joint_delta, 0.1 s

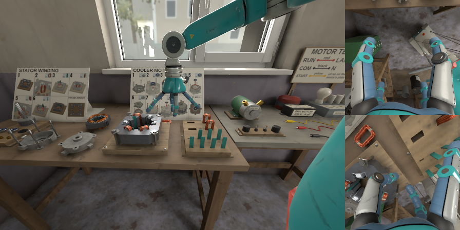R joints 82 71 -94 104 -85 67 80, 443 -329 109, -2 1 -100, -85 53 3, 25, tips 0 -19 123, 96 0 109, 0 19 123, -95 0 109. L joints 105 50 -65 83 -70 109 -29, 464 168 419, 0 0 -100, 0 -100 0, 126, tips 0 73 123, 73 0 123, 0 -73 123, -73 0 123. Torso joints 471. Head -41 26. Camera 146 -61 291, 67 -59 -44, -66 -75 0

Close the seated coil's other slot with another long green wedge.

R478602487616454477581499t500501499i500500500m500500500r499500499 L500500500501500500500500
